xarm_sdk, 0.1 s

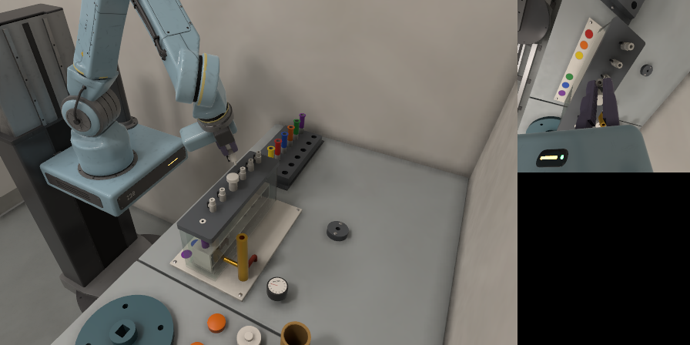R 504 -13 1038, 5 39 -92, 69 65 31, 9. Camera 857 -538 1464, -38 69 -62, 88 48 0
arm.set_servo_cartesian([503.7, -12.8, 1037.8, 161.2, -13.6, 137.7])
arm.set_gripper_position(108)

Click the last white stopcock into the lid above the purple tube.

arm.set_servo_cartesian([514.5, -60.8, 1050.4, 162.4, -21.8, 133.3])
arm.set_gripper_position(0)
